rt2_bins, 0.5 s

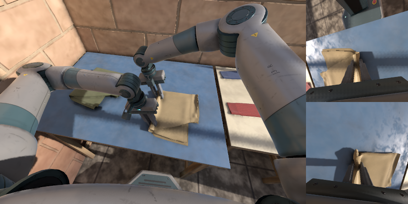R 584 16 18, -4 -32 -95, -11 -94 32, 20. L 407 39 19, -3 -32 -95, 11 94 -32, 19. Base. Head 6 53. Camera 129 10 563, 60 6 -80, 10 -100 0

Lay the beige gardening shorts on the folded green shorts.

0 128 124 129 125 128 128 240 128 124 129 126 128 129 242 128 128 128 128 128
